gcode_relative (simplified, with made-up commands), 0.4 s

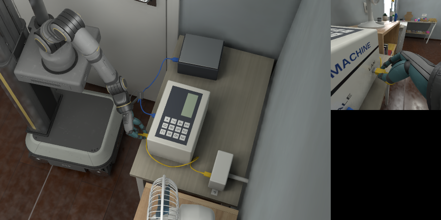R 472 -245 56, 69 -8 -72, -12 -99 0, 4, tips 13 27 104, 18 50 106, 6 38 53. Base. Camera 714 -905 1742, -10 42 -90, 98 22 0

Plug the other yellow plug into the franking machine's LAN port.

G91 G1 X0.0 Y0.0 Z0.0 A0.0 B0.0 C0.0 S0.0
M100 (thumb) 0.7 -6.2 3.0
M100 (index) -1.7 7.2 4.2
M100 (middle) 0.0 -0.1 -1.0
